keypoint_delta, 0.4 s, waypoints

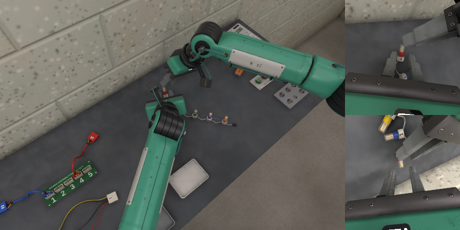R 11 632 472, -45 89 1, -73 -36 -59, 29. L 2 657 436, -2 56 82, 97 -18 15, 24. Camera 696, 3 87 48, 100 -4 0

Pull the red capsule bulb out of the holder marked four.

R493514503498499495504503501 L499519517499501500499501500
